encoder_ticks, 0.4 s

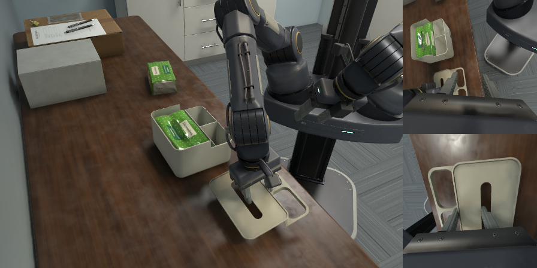R joints 6 53 15 70 -24 70 -28, 560 -159 57, -15 16 -97, 69 -69 -22, 50. L joints -29 40 0 79 14 73 53, 431 -77 220, -28 -43 -86, -49 83 -25, 55. Torso joints 428. Camera 1136 -117 685, -74 -25 -62, -32 95 1
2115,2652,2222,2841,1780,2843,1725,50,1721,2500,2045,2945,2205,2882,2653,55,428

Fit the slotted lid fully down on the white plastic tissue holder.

2102,2511,2222,2896,1770,2895,1718,43,1797,2523,2080,3021,2362,2778,2665,55,428
